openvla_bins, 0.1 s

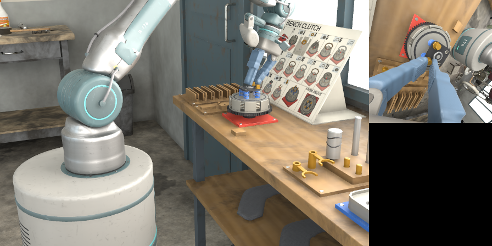R 203 -129 1434, -34 94 9, -80 -24 -56, 8. Base. Camera 437, -3 -95 -31

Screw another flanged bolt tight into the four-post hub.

128 128 128 128 128 128 0 128 128 128
